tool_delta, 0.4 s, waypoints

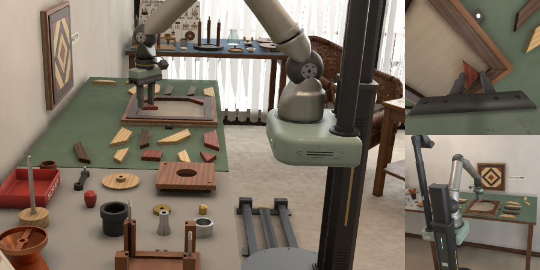R -173 516 1784, 0 100 0, -63 0 -78, 36. Base. Camera 569, 1 33 94, 100 -3 0

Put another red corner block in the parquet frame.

R507528501499500511464 B500500500
